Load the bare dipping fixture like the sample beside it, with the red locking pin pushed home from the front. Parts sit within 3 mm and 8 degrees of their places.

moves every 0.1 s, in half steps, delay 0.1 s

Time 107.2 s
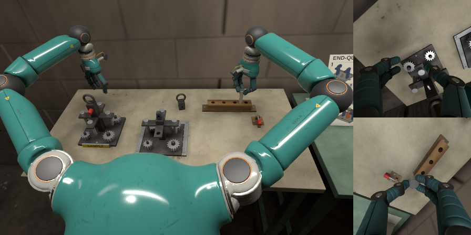C544 R554644431496600507444492583011t500487645i512515646m488515646e592598363 L404641447500600500577500436048t500533645i512468647m488468647e362594386

R429484422498470499500
R427484426498470499500
R422484432499468502500
R417484437499468502500
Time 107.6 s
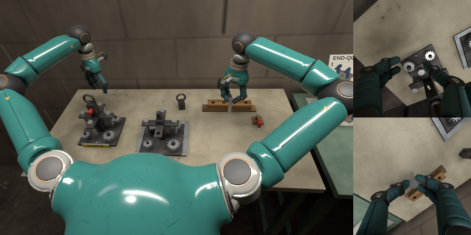C544 R539640415496600506428493569011t500487645i512515646m488515646e594595359 L404641447500600500577500436048t500533645i512468647m488468647e362594386

R414484444497468501500
R409484448497468501500e467478535
R406484456500468500500e457472541
R402484463500468500500e449474548
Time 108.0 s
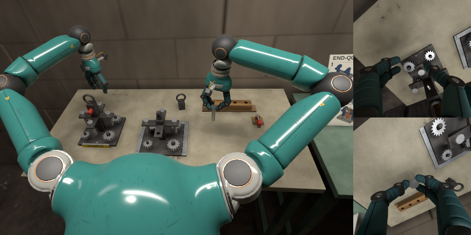C544 R521637402494600504413493550011t500487645i512515646m488515646e589592364 L404641447500600500577500436048t500533645i512468647m488468647e362594386

R402484469499468502500e435476555
R400486477499470502500e428478556
R396484480499472502500e420476554
R396486480500472500500e413478550
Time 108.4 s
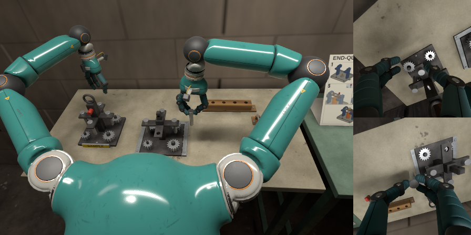C544 R500633395493600503404493528011t500487645i512515646m488515646e575586375 L404641447500600500577500436048t500533645i512468647m488468647e362594386

R400488482500474500500e413482544
R403492483500478500500e412484537
R421500488499484502500e429490527
R448512492
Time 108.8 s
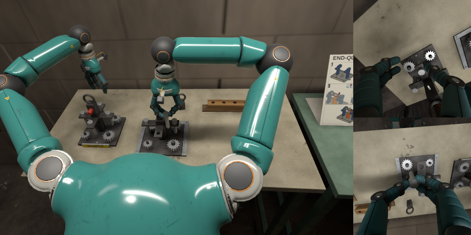C544 R478631391494600501401493509011t500487645i512515646m488515646e556582385 L404641447500600500577500436048t500533645i512468647m488468647e362594386

R474514494
hold
R500500500502498501500
hold
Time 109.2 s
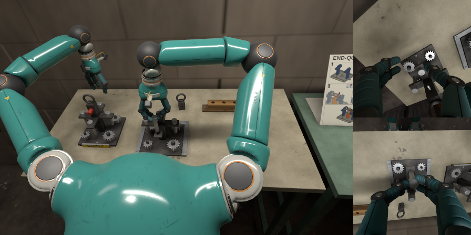C544 R470633389493600500400493506011t500487645i512515646m488515646e549582388 L404641447500600500577500436048t500533645i512468647m488468647e362594386

R500500500500500500500
R500504500
R502510501
R502514501
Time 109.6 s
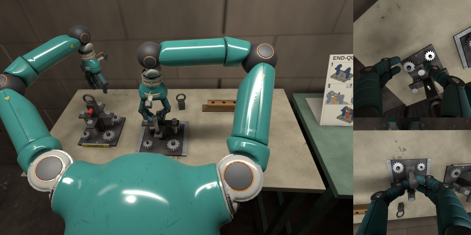C544 R470634389493600501400493505011t500487645i512515646m488515646e549582388 L404641447500600500577500436048t500533645i512468647m488468647e362594386

R502516501
R500516500
R500516500
R500524500
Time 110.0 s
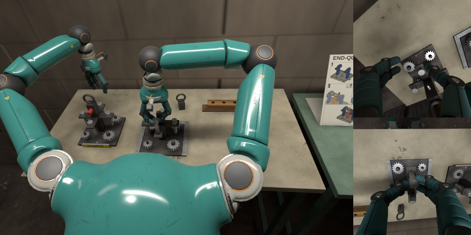C544 R471637390493600501400493505011t500487645i512515646m488515646e550584389 L404641447500600500577500436048t500533645i512468647m488468647e362594386

R500538500
R500548500
R500550500
R500540500e502512505
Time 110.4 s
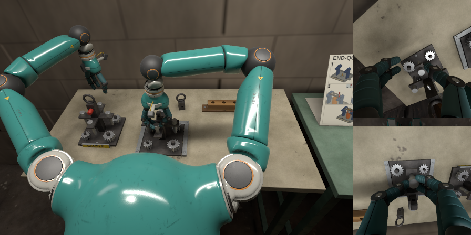C544 R471645389493600501400493505011t500487645i512515646m488515646e550587390 L404641447500600500577500436048t500533645i512468647m488468647e362594386

R500526500
R500514500
hold
hold
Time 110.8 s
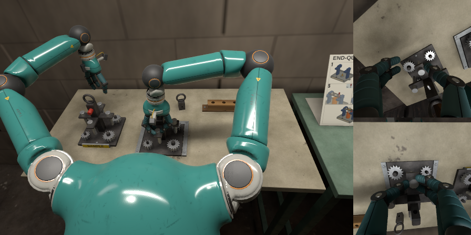C544 R471651389493600501400493505011t500487645i512515646m488515646e550589391 L404641447500600500577500436048t500533645i512468647m488468647e362594386

Rt500516493i500487495m500486495 L521502502500502500500t500497500i500503500m500503500
R500500500t500506498i500495499m500495499 L549502504500506500500t500495499i500504499m500504499
Rt500499500i500501500m500501500 L578504505500512500500t500497500i500503500m500503500
Rt500498500i500502500m500502500 L595504507500520500500t500495499i500504499m500505499
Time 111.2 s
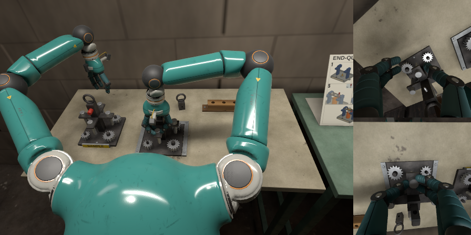C544 R471651389493600501400493505012t500486645i512515646m488515646e550589391 L409641447500600500576500435044t500531645i512469646m488470647e365594388

Rt500497500i500503500m500503500 L606506508500524500500t500501500i500500501m500500501
R500498500t500496500i500504500m500504500 L608506507502526501500e574494539
R502480501t500491500i500508500m500508500 L608506507502528501500t500502501e579494535
R508460502 L608504507500530500500e584498533
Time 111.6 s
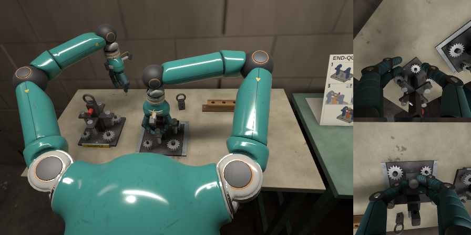C544 R471651389493600501400493505018t500483646i512518647m488519647e550589391 L431643449500600500564500423041t500529645i512471647m488471647e378593396

R539460502t500495500i500504500m500503500 L608506507500530500500
R573472505 L610506508502530501500m500500499
R595490507 L610508508502530501500
R603502509 L610506508503530499500
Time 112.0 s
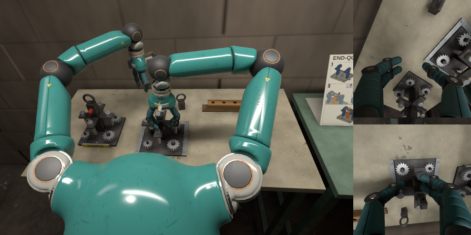C544 R479644390493600501400493505031t500476646i512524647m488524647e558587387 L454644451499600500545501411042t500530646i512470647m488471647e398594403

R603512509e592518445 L607508509501528498500
R603516509499502497500 L607510509500526500500
R602516510 L604510507502522501500
R602516515 L593512506503518499500
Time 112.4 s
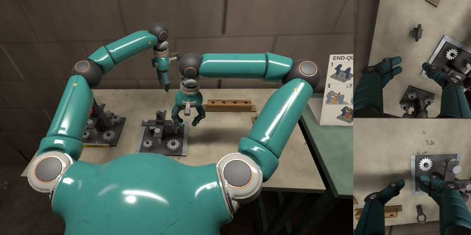C544 R501645392493600501400493506031t500476646i512524647m488524647e578592376 L478646452500600500525500403042t500530646i512470647m488471646e421597405

R600518518 L561522503
R598518522 L528528503
R598518526501502498500e546516434 L507520504
R598518528e537512438 L501508503500500500500
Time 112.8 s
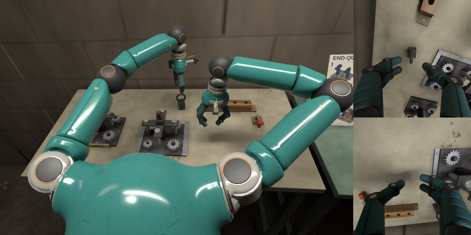C544 R523649396493600500400493506031t500476646i512524647m488524647e593598361 L492650453500600501517501402042t500530646i512470647m488471646e437601402

R598516533e528510447
R596518536499500497500e520510459
R594518540
R592518544501502498500
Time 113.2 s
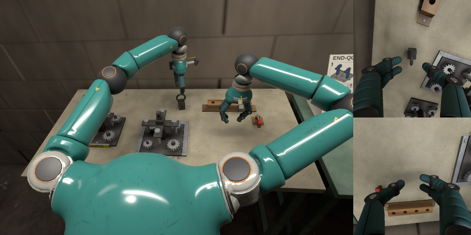C544 R544653403493600500400493507031t500476646i512524647m488524647e600600349 L492651453500600501517501402042t500530646i512470647m488471646e438602402

R592518544501502498500
R592520544
R587524541
R574528535
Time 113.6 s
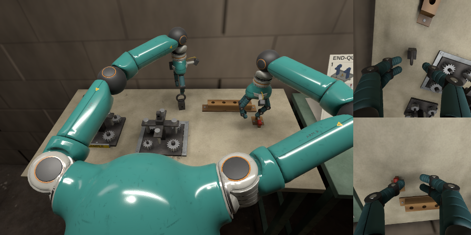C544 R564657412494600500400494508031t500476646i512524647m488524647e602603346 L492651453500600501517501402042t500530646i512470647m488471646e438602402

R547532523
R520534510501500498500
R504522502
hold
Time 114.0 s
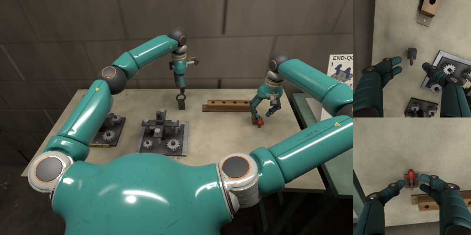C544 R575664417494600500400494508031t500476646i512524647m488524647e602605346 L492651453500600501517501402042t500530646i512470647m488471646e438602402

hold
hold
L497520501500502500500
L497542501
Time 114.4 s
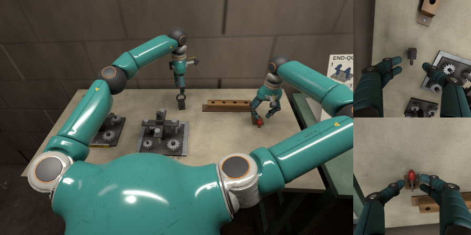C544 R575665417495600500400495508031t500476646i512524647m488524647e602605346 L492652453500600501517501401042t500530646i512470647m488471646e438602402

L496556503500502500500
L499558502
L500560500
L500556500e491518505
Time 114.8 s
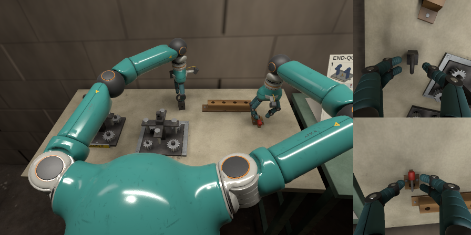C544 R575665417495600500400495508031t500476646i512524647m488524647e602605346 L492664453500600501516501401042t500530646i512470647m488471646e435607404

L499544502e495512502
L500530500e495512502
L500518500
hold
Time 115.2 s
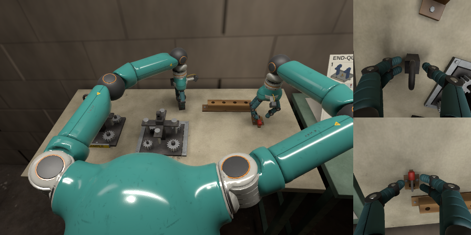C544 R575665417495600500400495508031t500476646i512524647m488524647e602604346 L491673453500600501516501401042t500530646i512470647m488471646e434610405

L500498500
hold
L500500500
Lt500495500i500505500m500504501
Li500506500
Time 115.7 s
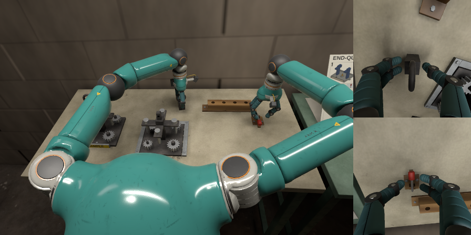C544 R575664417495600500400495508031t500476646i512524647m488524647e602605346 L491673453500600501516501401042t500530646i512470647m488471646e434611405

Lt500494499i500506499m500505500
Lt500494500i500506500m500506500
Lt500495500i500506500m500506500
Lt500496500i500505500m500506500
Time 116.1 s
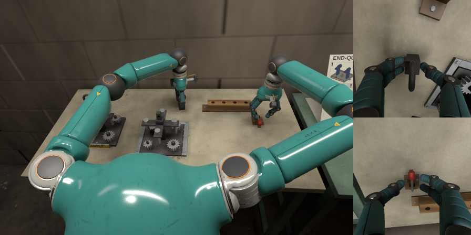C544 R575665417495600500400495508031t500476646i512524647m488524647e602605346 L491673453500600501516501401031t500524645i512477647m488476647e434611405

Lt500501500i500501500m500506500
Lt500494498i500505498m500504498
Lt500485495i500511496m500510496
Lt500476490i500517493m500515493
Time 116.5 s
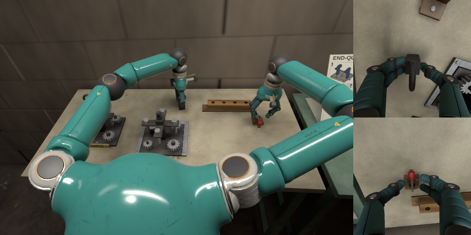C544 R575665417495600500400495508031t500476646i512524647m488524647e602605346 L491672453500600501516501401027t500524646i512479647m488480647e434611405

L500496500t500475489i500518493m500517493
L500476500i500519493m500518493
L499450497500502500500t500477490
L495422487500504500500
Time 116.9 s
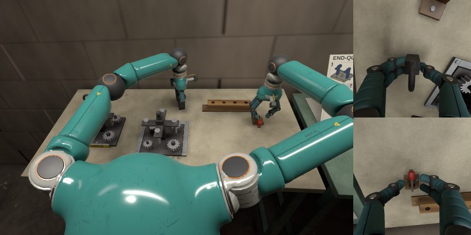C544 R575665417495600500400495508031t500476646i512524647m488524647e602605346 L491671453500600501516501401024t500521645i512480646m488480646e434610405

R500500500 L490404475500508500500
L484400461500510500500
L479408447500510500500
L472416435500510500500
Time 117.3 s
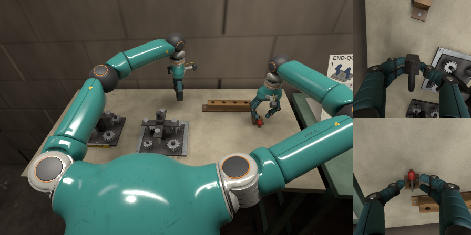C544 R575665418495600500400495508031t500476646i512524647m488524647e602605346 L490652448500600501510501401024t500521645i512480646m488480646e429600404

L470424425499510502500
L465438418499512502500
L464446411497512501500
L463452408497510501500
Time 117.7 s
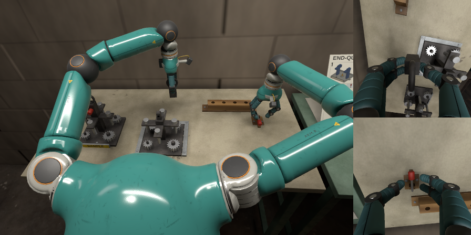C544 R575665418495600500400495508031t500476646i512524647m488524647e602605346 L483636433500600502502502400024t500521645i512480646m488480646e416589402

L463456408497510501500e445464480
L463464408497510501500e448466479
L466476412499508502500
L474498436
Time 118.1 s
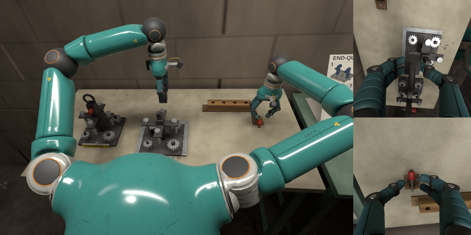C544 R575664417495600500400494508031t500476646i512524647m488524647e602605346 L475627413500600502494502400024t500521645i512480646m488480646e403582398

L485518463497502501500
L495516487
L501504498498500499500
hold
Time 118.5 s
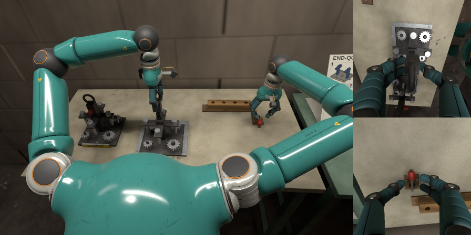C544 R575665418495600500400495508031t500476646i512524647m488524647e602604346 L472628404499600502492502400024t500521645i512480646m488480646e398581397

L500498500
L500500500
L500506500501502498500
L499512502501504498500
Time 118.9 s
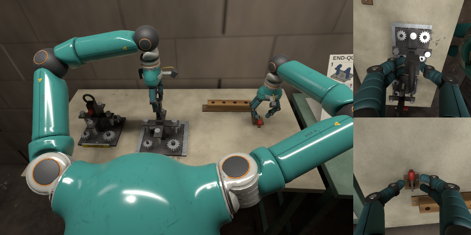C544 R575665418495600500400495508031t500476646i512524647m488524647e602604346 L472628404500600501492501400024t500521645i512480646m488480646e398581397

L499514502501502498500
L500514500
L500514500
L500516500
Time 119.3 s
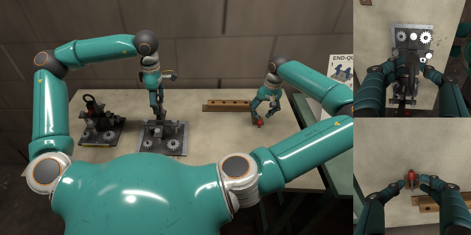C544 R575665418495600500400495508031t500476646i512524647m488524647e602604346 L472631404501600502491502400024t500521645i512480646m488480646e397583398

L500518500
L500522500
L500524500
L500524500
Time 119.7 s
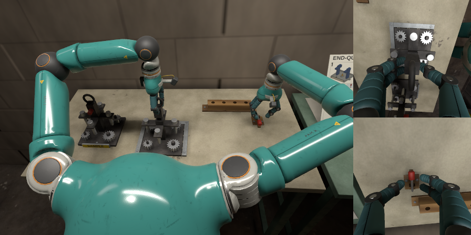C544 R575665418495600500400495508031t500476646i512524647m488524647e602604346 L472636404501600502491502400024t500521645i512480646m488480646e397585399

L500518500e497504501
L500514500e498500499
L500506500
hold
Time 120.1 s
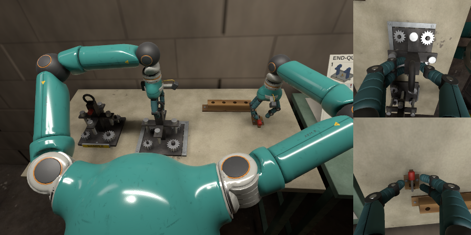C544 R575665417495600500400495508031t500476646i512524647m488524647e602605346 L472640404501600502491502400024t500521645i512480646m488480646e397586399

hold
R498516499i500499500
R499530497
R499538497
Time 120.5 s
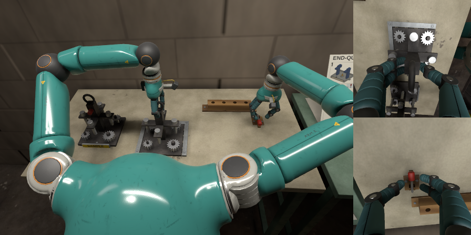C544 R575667417495600500400495508031t500476646i512524647m488524647e602605346 L472640404501600502491502400024t500521645i512480646m488480646e397586399

R500538500
R500534500
R500524500
R500512500
